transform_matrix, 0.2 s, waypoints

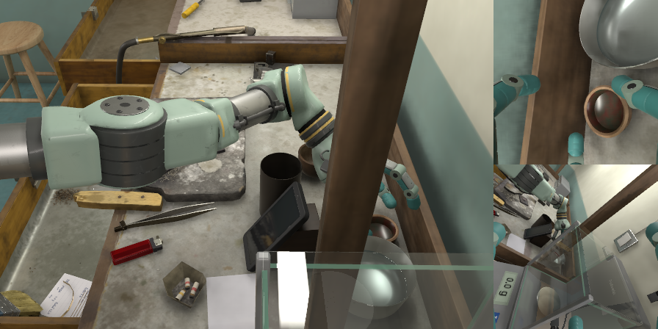R 484 -109 1139, 25 96 -14, 94 -20 29, 142, tips 0 -82 147, 71 41 147, -71 41 147. L 747 395 845, 65 -50 -57, -75 -52 -41, 80, tips 0 48 146, 41 -24 147, -42 -24 147. Camera 539 -103 1370, -1 75 -66, 100 2 0
right matrix: -0.250 0.935 0.250 0.484 0.205 -0.201 0.958 -0.109 0.946 0.291 -0.142 1.139; gripper: 0.142; thumb: 0.000 -0.082 0.147; index: 0.071 0.041 0.147; middle: -0.071 0.041 0.147
left matrix: 0.097 -0.751 0.653 0.747 -0.696 -0.520 -0.495 0.395 0.711 -0.407 -0.573 0.845; gripper: 0.080; thumb: 0.000 0.048 0.146; index: 0.041 -0.024 0.147; middle: -0.042 -0.024 0.147

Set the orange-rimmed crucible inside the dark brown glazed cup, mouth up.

right matrix: -0.251 0.935 0.250 0.484 0.205 -0.201 0.958 -0.109 0.946 0.292 -0.141 1.139
left matrix: 0.103 -0.746 0.658 0.747 -0.696 -0.527 -0.488 0.393 0.711 -0.408 -0.574 0.823; index: 0.041 -0.025 0.147
